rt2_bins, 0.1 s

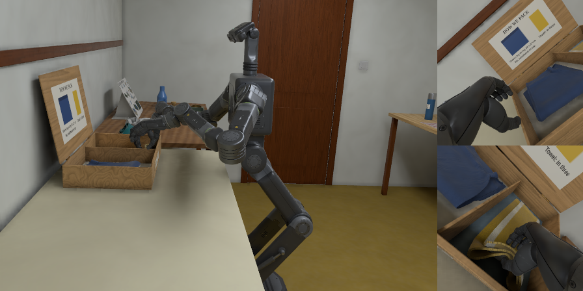R 477 -231 870, -7 -1 -100, 99 14 -7, 30, tips 15 24 124, 21 70 125, 4 70 125, -13 70 122, -27 72 109. L 453 217 1012, 41 -7 -91, -89 16 -42, 50, tips 15 -14 125, 21 -79 125, 4 -79 125, -12 -80 121, -27 -82 109. Base. Camera 284 1979 1447, -8 -97 -24, -100 7 5

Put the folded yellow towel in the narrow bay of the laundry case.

0 127 128 129 128 129 127 175 128 128 128 128 128 128 128 128 128 128 128 128 128 128 128 128 128 128 128 128 128 123 128 128 128 128 128 128 128 128 128 128 128 128 128 128 128 128 128 128
